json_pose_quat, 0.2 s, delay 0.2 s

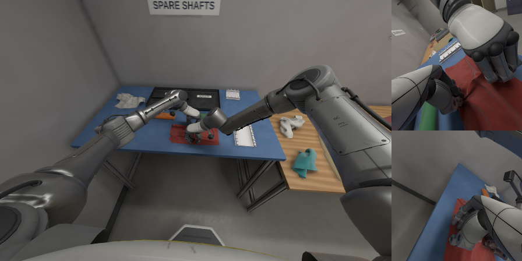R 592 66 17, 1 2 -100, 16 99 3, 20, tips 14 26 134, 25 63 135, 6 61 136, -11 60 131. L 715 67 17, 0 -3 -100, 0 100 -3, 0, tips 17 -40 133, 25 -52 135, 6 -49 134, -11 -51 131. Base. Head 5 48. Camera 134 7 630, 66 6 -75, 9 -100 0
{"right": {"position": [0.592, 0.066, 0.017], "rotation": [0.002, 0.078, 0.997, 0.013], "gripper": 0.020, "thumb": [0.014, 0.026, 0.134], "index": [0.025, 0.063, 0.135], "middle": [0.006, 0.061, 0.136], "ring": [-0.011, 0.060, 0.131]}, "left": {"position": [0.715, 0.067, 0.017], "rotation": [0.001, 0.001, 1.000, -0.017], "gripper": 0.000, "thumb": [0.017, -0.040, 0.133], "index": [0.025, -0.052, 0.135], "middle": [0.006, -0.049, 0.134], "ring": [-0.011, -0.051, 0.131]}, "base": [0.000, 0.000, 0.000], "head": [0.087, 0.838]}

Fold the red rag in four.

{"right": {"position": [0.593, 0.066, 0.014], "rotation": [0.002, 0.079, 0.997, 0.016], "gripper": 0.011, "thumb": [0.015, 0.027, 0.134], "index": [0.025, 0.055, 0.135], "middle": [0.006, 0.052, 0.136], "ring": [-0.011, 0.051, 0.132]}, "left": {"position": [0.716, 0.067, 0.015], "rotation": [0.000, 0.001, 1.000, -0.018], "thumb": [0.022, -0.077, 0.114], "index": [0.019, -0.030, 0.123], "middle": [0.005, -0.040, 0.128]}}
